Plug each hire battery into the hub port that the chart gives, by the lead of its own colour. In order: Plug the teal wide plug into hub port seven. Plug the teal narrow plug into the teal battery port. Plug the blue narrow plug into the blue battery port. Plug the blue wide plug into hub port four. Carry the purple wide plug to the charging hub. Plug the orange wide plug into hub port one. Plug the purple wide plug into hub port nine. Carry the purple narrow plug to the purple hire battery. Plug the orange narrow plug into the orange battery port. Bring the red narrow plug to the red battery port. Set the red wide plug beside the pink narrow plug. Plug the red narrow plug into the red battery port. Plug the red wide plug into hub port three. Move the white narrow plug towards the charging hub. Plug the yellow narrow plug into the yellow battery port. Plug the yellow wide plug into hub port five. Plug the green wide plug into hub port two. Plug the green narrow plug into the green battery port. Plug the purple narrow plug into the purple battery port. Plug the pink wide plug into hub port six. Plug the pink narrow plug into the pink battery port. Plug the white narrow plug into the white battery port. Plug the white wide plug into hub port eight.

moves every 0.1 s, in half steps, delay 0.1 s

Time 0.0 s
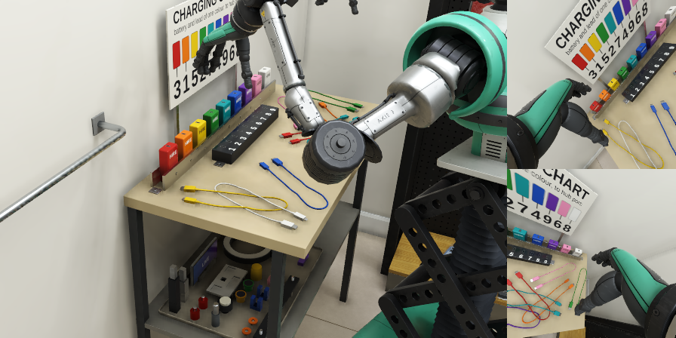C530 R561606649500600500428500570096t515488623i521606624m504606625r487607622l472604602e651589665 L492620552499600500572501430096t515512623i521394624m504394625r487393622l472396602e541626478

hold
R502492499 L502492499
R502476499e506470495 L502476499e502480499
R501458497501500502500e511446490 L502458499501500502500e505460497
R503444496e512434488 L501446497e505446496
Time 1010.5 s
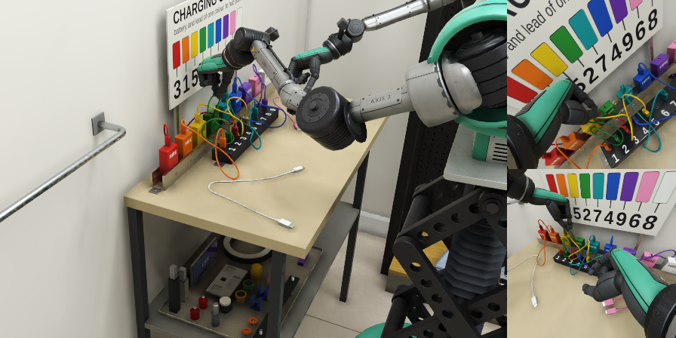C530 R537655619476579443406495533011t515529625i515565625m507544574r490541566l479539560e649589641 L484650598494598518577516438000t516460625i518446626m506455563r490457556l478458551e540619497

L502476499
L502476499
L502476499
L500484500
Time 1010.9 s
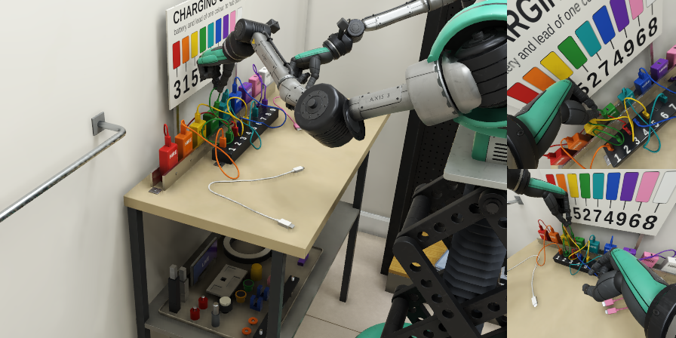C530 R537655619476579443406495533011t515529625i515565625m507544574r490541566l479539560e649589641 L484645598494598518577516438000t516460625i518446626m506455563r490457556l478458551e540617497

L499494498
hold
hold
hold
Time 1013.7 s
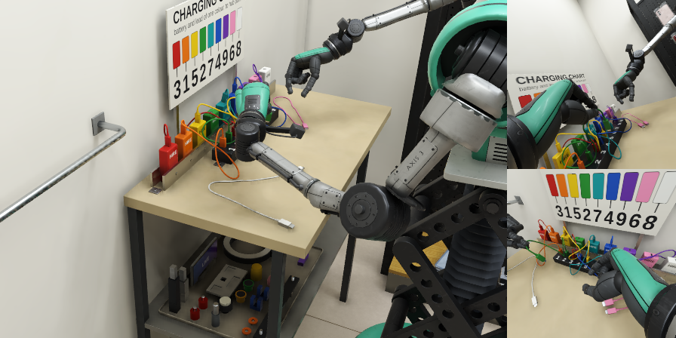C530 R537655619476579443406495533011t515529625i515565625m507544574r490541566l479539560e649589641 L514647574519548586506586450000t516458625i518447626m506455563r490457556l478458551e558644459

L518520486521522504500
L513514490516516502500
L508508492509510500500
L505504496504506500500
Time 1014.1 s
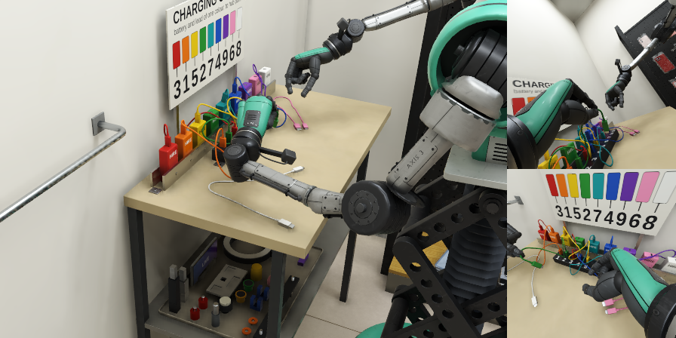C530 R537655619476579443406495533011t515529625i515565625m507544574r490541566l479539560e649589641 L517650571530536588498593462000t516458625i518447626m506455563r490457556l478458551e560646466

hold
hold
hold
hold
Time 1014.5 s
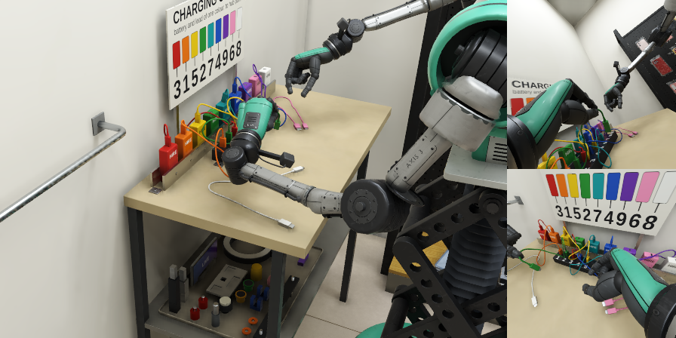C530 R537655619476579443406495533011t515529625i515565625m507544574r490541566l479539560e649589641 L518650571531535588497593464000t516458625i518447626m506455563r490457556l478458551e560646467

hold
hold
R494500487504498500500
R489500470512496502500
R483500451518494501500e473488503
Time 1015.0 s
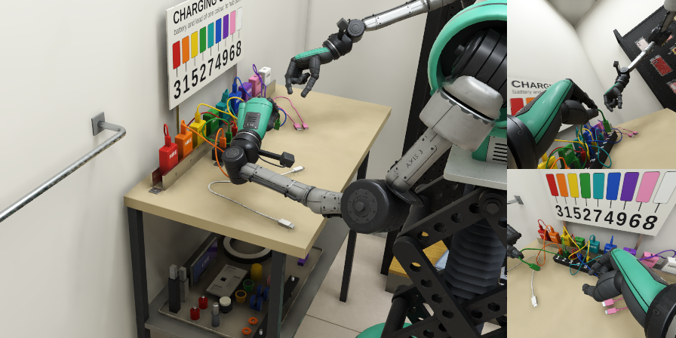C530 R536656618477579444405495532011t515529625i515565625m507544574r490541566l479539560e649589641 L518650571531535588497593464000t516458625i518447626m506455563r490457556l478458551e560645467

R477500438522492501500e462486503
R474500426528492499500
R470504417530492500500
R469500420531492502500
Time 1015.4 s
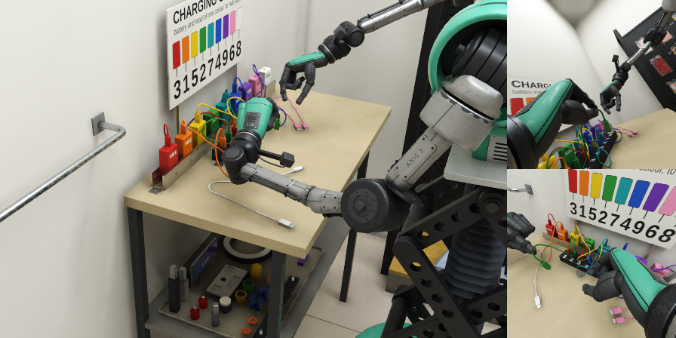C530 R532656606480587455404491525011t515529625i515565625m507544574r490541566l479539560e642587642 L518650571531535588497593464000t516458625i518447626m506455563r490457556l478458551e560645467

R472500425529492502500
R476500434525492502500
R480500443522494501500
R483500455518494501500
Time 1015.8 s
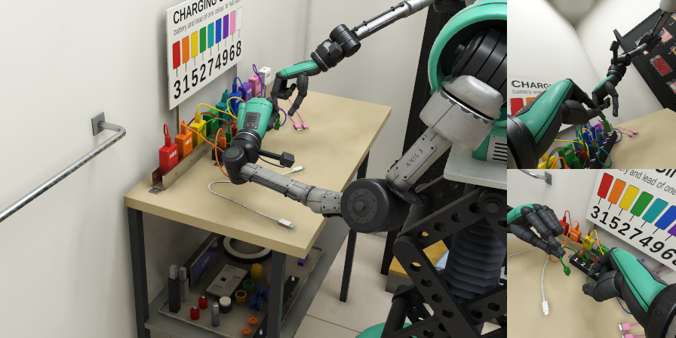C530 R526657590481594473403485517011t515529625i515565625m507544574r490541566l479539560e630592641 L518650571531535588497593464000t516458625i518447626m506455563r490457556l478458551e560645467

R488500468511496500500
R495500483506498499500
hold
R500500500
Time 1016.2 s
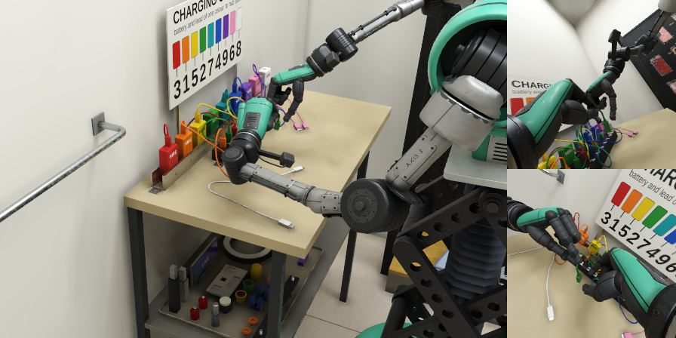C530 R523657584482597482402484513011t515529625i515565625m507544574r490541566l479539560e623593639 L518650571531535588497593464000t516458625i518447626m506455563r490457556l478458551e560645467

hold
hold
R499500498t500501500i500499500
R500504489501506502500e490502498
R498508481500512504500
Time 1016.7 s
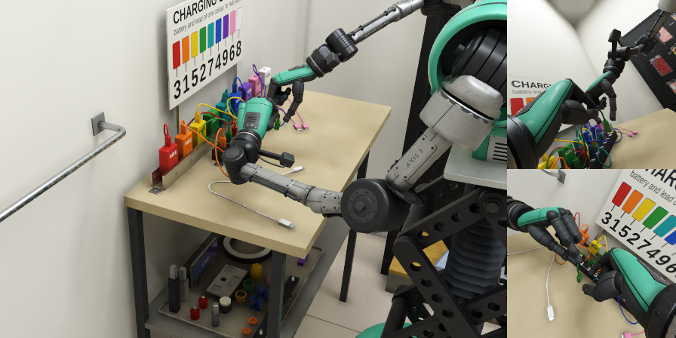C530 R523657583482597482402484513011t515529625i515565625m507544574r490541566l479539560e622593639 L518650571531535588497593464000t516458625i518447626m506455563r490457556l478458551e560645467

R498508479500514504500
R496506482499514503500
R498506486499510503500
R500504489499506503500
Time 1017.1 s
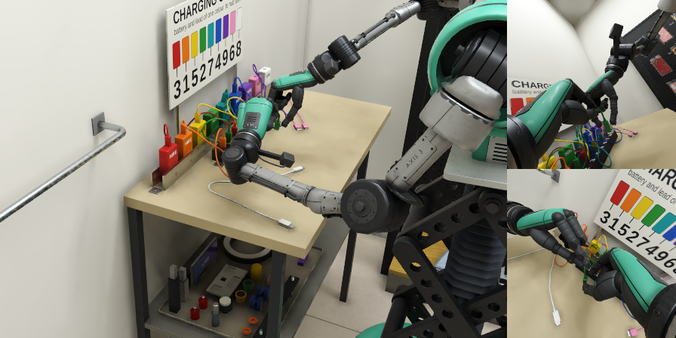C530 R523659580478596483404481522010t515529625i515564625m507544574r490541566l479539560e619596637 L518650571531535588497593464000t516458625i518447626m506455563r490457556l478458551e560645467

hold
hold
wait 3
Rt500506500i500495500
hold
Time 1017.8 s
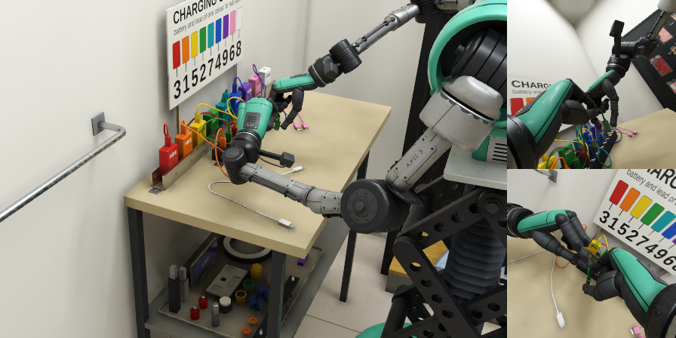C530 R522659578476596484405480524010t515529625i515564625m507544574r490541566l479539560e618598637 L518650571531535588497593464000t516458625i518447626m506455563r490457556l478458551e560645467

Rt500506500i501495500
Rt500506499i501495500
Rt500506498i501494498
Rt501516494i502485494m500500497r500500497l500500498
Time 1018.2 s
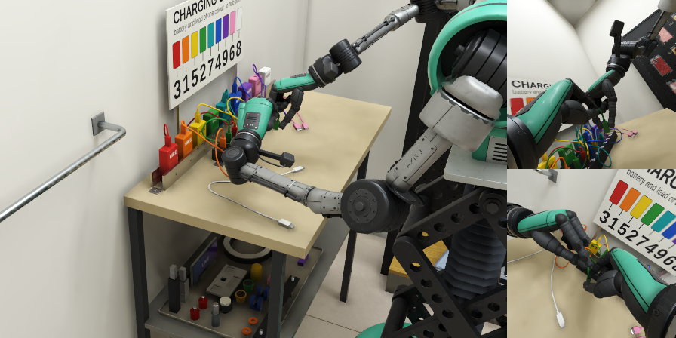C530 R522659578476596484405480524003t515534625i516560626m507544574r490541566l479539560e618598637 L518650571531535588497593464000t516458625i518447626m506455563r490457556l478458551e560645467

Rt503525490i504476489l500500497
Rt503527488i505475488m500500497r500500497
Rm500500497r500500497l501500497
Ri504475488m500500497r500500497
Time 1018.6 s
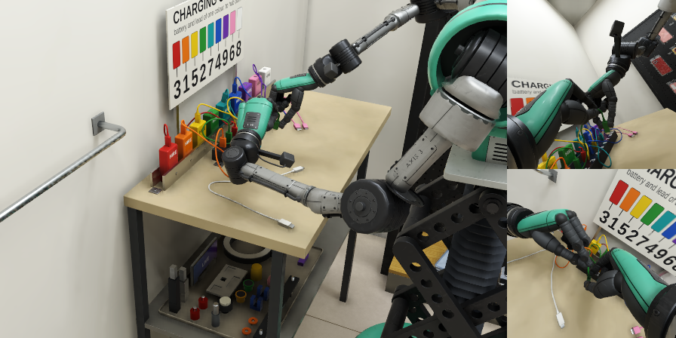C530 R522659578476596484405480524000t515537624i516558625m507544571r490540563l479539557e618598637 L518650571531535588497593464000t516458625i518447626m506455563r490457556l478458551e560645467

Rm500500497r500500497l501501498
Rm500500497r500500497l500500498
hold
Rt504525489m500500497r500501497l500500498
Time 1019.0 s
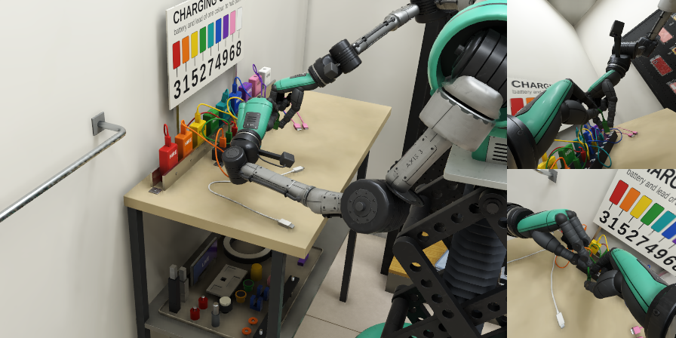C530 R522659578476596484405480524000t515537624i517559625m507544568r490540560l479540554e618598637 L518650571531535588497593464000t516458625i518447626m506455563r490457556l478458551e560645467

hold
Rm500500497l500501498
hold
Rm500501498r499501499l500501499 Lt500489496i500512495m500500501r500500501l500500501
Lt500498498i499503498m500501505r500501502l500500503
Lt500508499i499493499m500502508r500501505l501502506
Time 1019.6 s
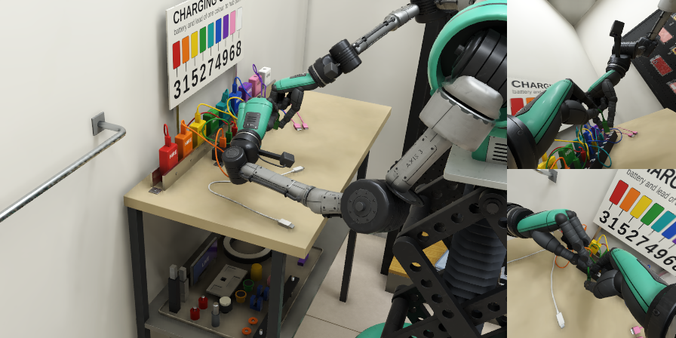C530 R522659578476596484405480524000t515537624i517559625m507544563r490541557l479540551e618598637 L518650571531535588497593464000t516458625i518447626m506455563r490457556l478458551e560645467

Rt505525489r500502499l500501500 Lt500512500i499490500m500501506r500502505l501502507
Lt500512500i499489500
Lt500507500i499491500m500500502r500500502l500501503
Lt500502500i499498500m500500502r500500502
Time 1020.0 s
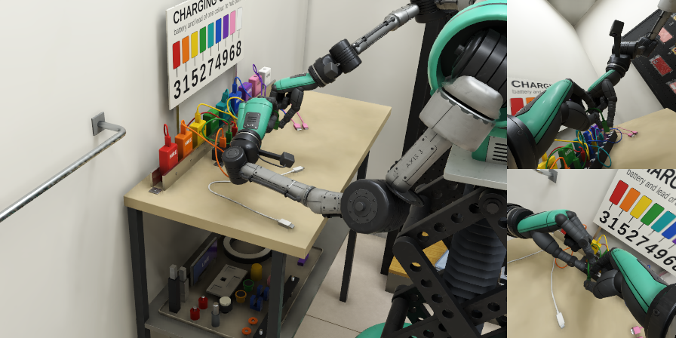C530 R522659578476596484405480524000t516537624i517559625m507545563r490543556l478541551e618598637 L518650571531535588497593464003t515466624i516440625m506457570r490459561l479460557e560645467

Li500501500m500500502r500500502
Li500502500m500500502r500500502
Lm500500502r500500502
hold
Lr500501501
Lr500501501
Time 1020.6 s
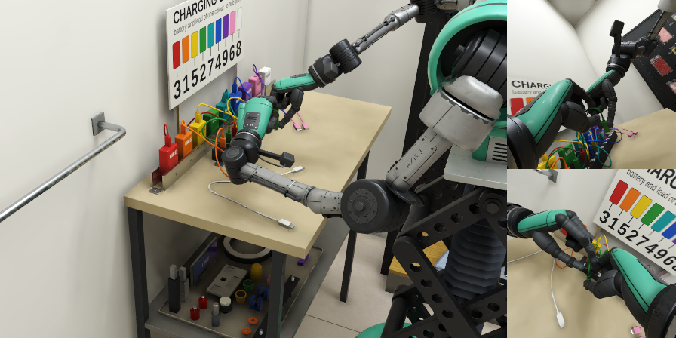C530 R522659578476596484405480524000t516537624i517559625m507545563r490543556l478542551e618598637 L518650571531535588497593464009t515470624i515436625m507457574r490459565l478461559e560645467

L498498496t500503500i500496500
L497494488
L491490475t500503500
L485486461
L482482453497498499500
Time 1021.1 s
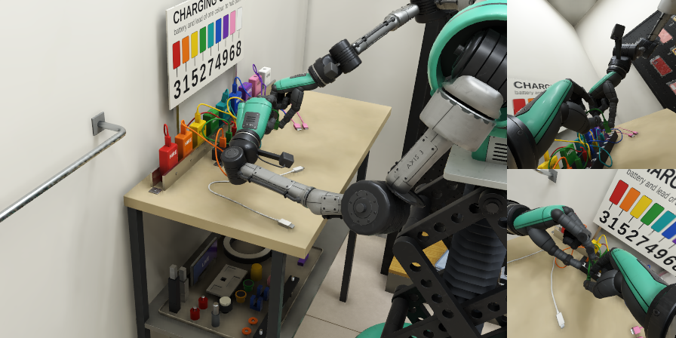C530 R522659579476596484405481524000t516537624i517559625m507545563r490543556l478542551e618598637 L517649569531535588497593463013t515473624i515433625m507457574r490460566l478461559e560645465

L482482453492494497500e498492451
R499496503497502499500 L481486460486490493500
R499492507496504500500 L481490467479486487500
R497484514491508500500 L481494471474482485500
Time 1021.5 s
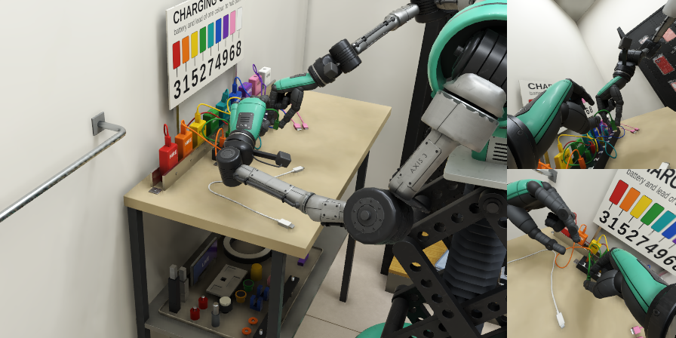C530 R522659579476596483405481525000t516537624i517559625m507545563r490543556l478542551e619598637 L513646559529540587501591458014t515474624i515432625m507457574r490460566l478461559e560644455

R496474521486514497500 L482494473472482486500
R488464532481516495500 L481494476472482486500
R475458537477518497500 L481496476472480486500
R460458544479518496500 L481496476472480486500
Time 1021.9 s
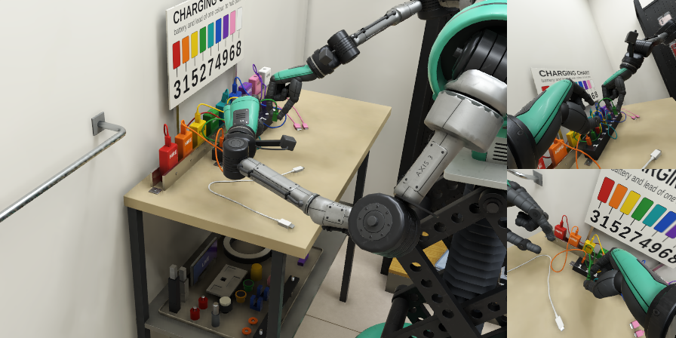C530 R521654583476594476407485535000t516537624i517559625m507545563r490543556l478542551e621596638 L508646553523554581517580442014t515474624i515432625m507457574r490460566l478461559e559640443

R447462545481516497500e484482498 L481496476472482486500
R433466547485512500500e471482493 L479496476472482486500e466440447
R423476549489510500500 L479496476469480485500e463432451
R418486547491510500500 L481496476472480486500e467432460
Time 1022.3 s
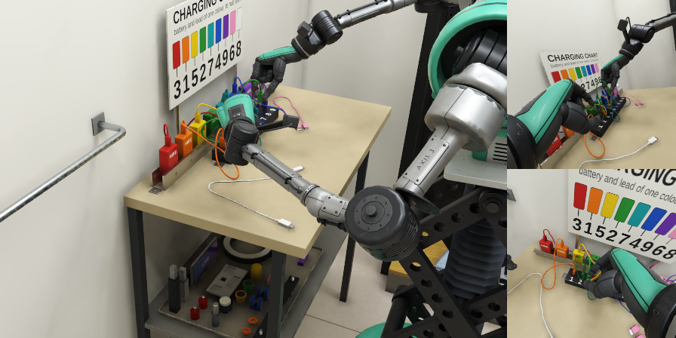C530 R510646592474590466412493547000t516537624i517559625m507545563r490543556l478542551e618592638 L504645548518567572533564431014t515474624i515432625m507457574r490460566l478461559e554630432

R414494544491508500500 L481496478475482487500
R416506543492508501500 L485496480478486490500
R423516538494508501500 L488496488483490492500
R436526532496506502500 L493498494491494495500
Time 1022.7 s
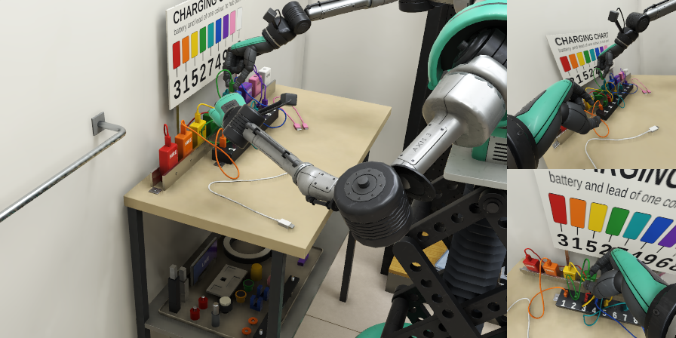C530 R492645601473588461415497552000t516537624i517559625m507545563r490543556l478542551e607592633 L500645543516578560548547426014t515474624i515432625m507457574r490460566l478461559e548617425

R453534523498504501500 L497500497497496497500
R471542515498504501500
R487542506 L502498499
R498538501e492510492
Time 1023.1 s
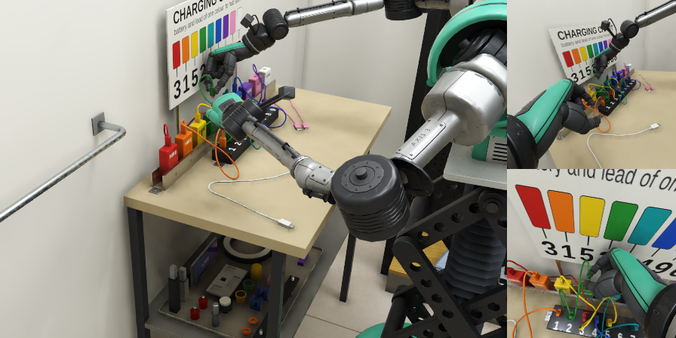C530 R481651607471587459417498555000t516537624i517559625m507545563r490543556l478542551e599596627 L499645542517580558551543426014t515474624i515432625m507457574r490460566l478461559e547615425

R500526500
R501514502
hold
hold
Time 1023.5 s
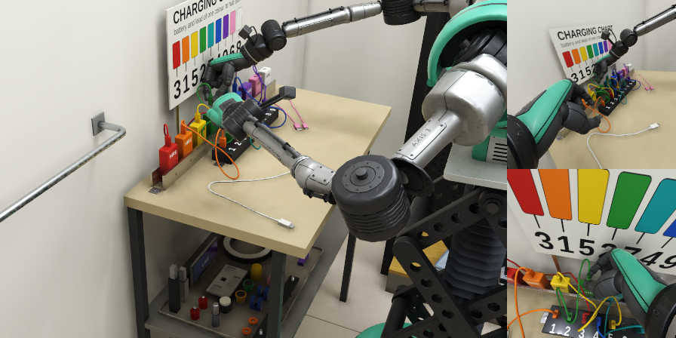C530 R481658607471587459417498555000t516537624i517559625m507545563r490543556l478542551e598597626 L499645542517580558551543426014t515474624i515432625m507457574r490460566l478461559e547615425

hold
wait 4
R500504500500492504500
R501508502497484508500
R502512504498482510500
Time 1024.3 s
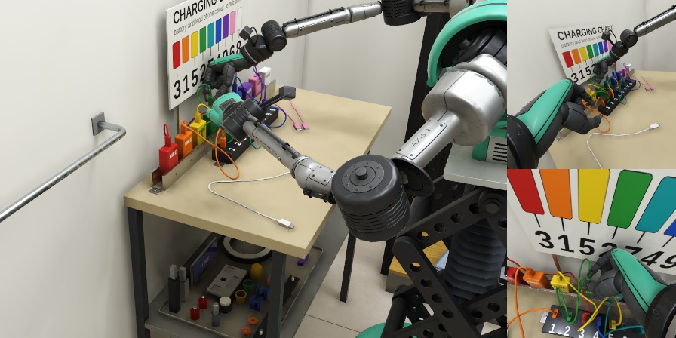C530 R481658607471587459416498555000t516537624i517559625m507545563r490543556l478542551e598598626 L499645542517580558551543426014t515474624i515432625m507457574r490460566l478461559e547615425

R502510504498482510500
R501506502499488507500
hold
hold
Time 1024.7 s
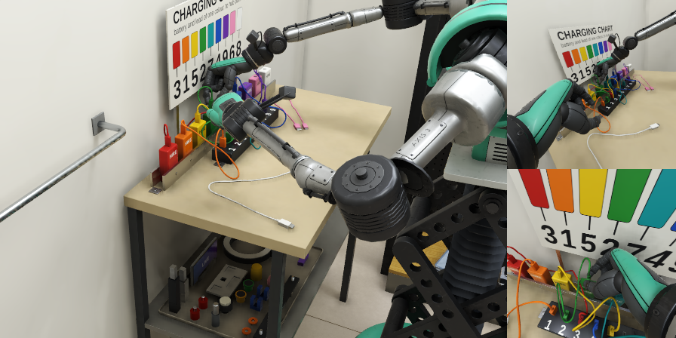C530 R481660607471584454410493543000t516537624i517559625m507545563r490543556l478542551e599600626 L499645542517580558551543426014t515474624i515432625m507457574r490460566l478461559e547615425

hold
hold
R499500498500502500500t504527488i504472487
R499502498
